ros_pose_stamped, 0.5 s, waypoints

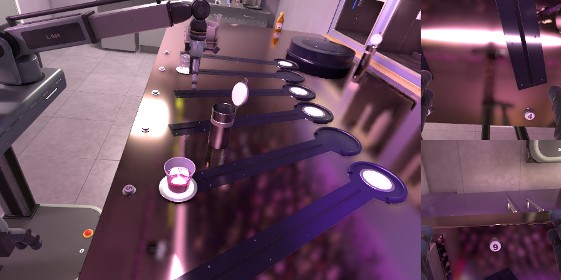R 405 -577 131, 0 0 -100, 0 100 0, 126, tips 0 -75 146, 12 74 147, -12 74 147. L 683 169 171, 0 0 -100, 0 -100 0, 126, tips 0 75 145, 12 -74 147, -12 -74 147. Camera 645 -759 555, 12 80 -58, 99 -6 13
right_pose: {position: {x: 0.4046, y: -0.5772, z: 0.1309}, orientation: {x: 0.000, y: -1.000, z: 0.000, w: 0.000}}
right_gripper: {position: 0.1261}
right_thumb: {thumb_x: 0.0000, thumb_y: -0.0749, thumb_z: 0.1456}
right_index: {index_x: 0.0115, index_y: 0.0736, index_z: 0.1468}
right_middle: {middle_x: -0.0115, middle_y: 0.0736, middle_z: 0.1468}
left_pose: {position: {x: 0.6826, y: 0.1694, z: 0.1707}, orientation: {x: -1.000, y: 0.000, z: 0.000, w: 0.000}}
left_gripper: {position: 0.1261}
left_thumb: {thumb_x: 0.0000, thumb_y: 0.0752, thumb_z: 0.1454}
left_index: {index_x: 0.0115, index_y: -0.0741, index_z: 0.1465}
left_middle: {middle_x: -0.0115, middle_y: -0.0741, middle_z: 0.1465}

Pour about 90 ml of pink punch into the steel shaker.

right_pose: {position: {x: 0.4335, y: -0.5359, z: 0.1213}, orientation: {x: -0.138, y: -0.985, z: -0.089, w: -0.057}}
right_gripper: {position: 0.1247}
right_thumb: {thumb_x: 0.0000, thumb_y: -0.0698, thumb_z: 0.1476}
right_index: {index_x: 0.0115, index_y: 0.0700, index_z: 0.1483}
right_middle: {middle_x: -0.0115, middle_y: 0.0700, middle_z: 0.1483}
left_pose: {position: {x: 0.6893, y: 0.1584, z: 0.1623}, orientation: {x: -0.992, y: 0.099, z: -0.016, w: -0.078}}
left_thumb: {thumb_x: 0.0000, thumb_y: 0.0742, thumb_z: 0.1454}
left_index: {index_x: 0.0115, index_y: -0.0731, index_z: 0.1465}
left_middle: {middle_x: -0.0115, middle_y: -0.0731, middle_z: 0.1465}
